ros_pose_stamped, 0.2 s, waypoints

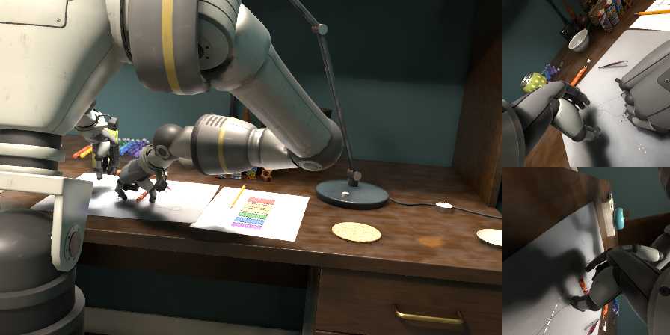R 557 11 12, 53 -2 -85, 3 100 0, 33, tips 13 9 104, 12 72 105, 5 36 62, -8 34 54, -18 33 48. L 588 96 54, -6 1 -100, -99 16 7, 42, tips 13 -12 104, 18 -66 106, 3 -67 106, -10 -67 102, -23 -69 92. Camera -557 -346 425, 96 9 -27, 11 -99 6
right_pose: {position: {x: 0.5574, y: 0.0110, z: 0.0118}, orientation: {x: 0.013, y: 0.961, z: -0.005, w: 0.277}}
right_gripper: {position: 0.0329}
right_thumb: {thumb_x: 0.0127, thumb_y: 0.0085, thumb_z: 0.1036}
right_index: {index_x: 0.0124, index_y: 0.0717, index_z: 0.1046}
right_middle: {middle_x: 0.0054, middle_y: 0.0363, middle_z: 0.0624}
right_ring: {ring_x: -0.0081, ring_y: 0.0342, ring_z: 0.0540}
right_little: {little_x: -0.0184, little_y: 0.0332, little_z: 0.0484}
left_pose: {position: {x: 0.5883, y: 0.0957, z: 0.0540}, orientation: {x: 0.648, y: -0.761, z: -0.025, w: 0.021}}
left_gripper: {position: 0.0422}
left_thumb: {thumb_x: 0.0126, thumb_y: -0.0117, thumb_z: 0.1043}
left_index: {index_x: 0.0177, index_y: -0.0663, index_z: 0.1055}
left_middle: {middle_x: 0.0034, middle_y: -0.0668, middle_z: 0.1055}
left_ring: {ring_x: -0.0105, ring_y: -0.0672, ring_z: 0.1022}
left_little: {little_x: -0.0231, little_y: -0.0688, little_z: 0.0919}

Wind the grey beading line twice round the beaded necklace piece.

right_pose: {position: {x: 0.5584, y: 0.0109, z: 0.0128}, orientation: {x: 0.013, y: 0.961, z: -0.005, w: 0.278}}
right_gripper: {position: 0.0219}
right_thumb: {thumb_x: 0.0127, thumb_y: 0.0185, thumb_z: 0.1036}
right_index: {index_x: 0.0124, index_y: 0.0637, index_z: 0.1046}
right_middle: {middle_x: 0.0054, middle_y: 0.0363, middle_z: 0.0614}
right_ring: {ring_x: -0.0081, ring_y: 0.0334, ring_z: 0.0556}
right_little: {little_x: -0.0175, little_y: 0.0326, little_z: 0.0502}
left_pose: {position: {x: 0.5883, y: 0.0958, z: 0.0539}, orientation: {x: 0.648, y: -0.761, z: -0.025, w: 0.021}}
left_thumb: {thumb_x: 0.0127, thumb_y: -0.0121, thumb_z: 0.1046}
left_index: {index_x: 0.0176, index_y: -0.0664, index_z: 0.1055}
left_ring: {ring_x: -0.0104, ring_y: -0.0674, ring_z: 0.1022}
left_little: {little_x: -0.0231, little_y: -0.0690, little_z: 0.0919}
